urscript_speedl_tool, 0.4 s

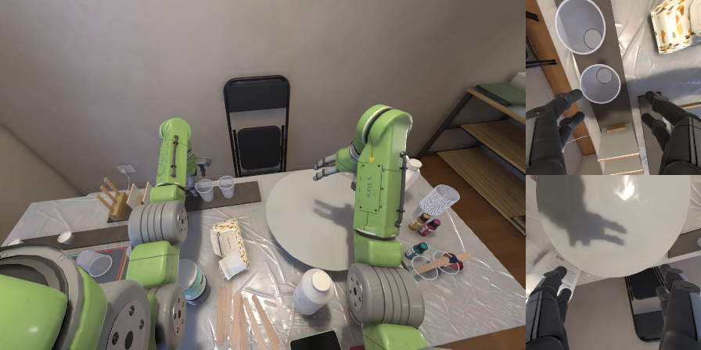R 243 472 412, 3 94 34, -99 -2 14, 126, tips 18 -74 147, 18 74 147, -18 74 147, -18 -74 147. L -273 633 508, 0 100 -1, -9 -1 -100, 88, tips 18 52 147, 18 -52 147, -18 -52 146, -18 52 147. Base. Camera 776, 0 75 66, 100 0 0

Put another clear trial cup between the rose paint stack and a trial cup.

speedl(in_tool([0.000, 0.000, 0.000, 0.00, 0.00, 0.00]), a=5) # right
rq_move(0) # right
set_thumb([0.000, 0.000, 0.000]) # right
set_index([0.000, 0.000, 0.000]) # right
set_middle([0.000, 0.000, 0.000]) # right
set_ring([0.000, 0.000, 0.000]) # right
speedl(in_tool([0.043, -0.048, 0.038, 0.00, -0.01, 0.03]), a=5) # left
rq_move(78) # left
set_thumb([0.000, 0.000, 0.000]) # left
set_index([0.000, 0.000, 0.000]) # left
set_middle([0.000, 0.000, 0.000]) # left
set_ring([0.000, 0.000, 0.000]) # left
set_base([0.000, 0.000, 0.000])
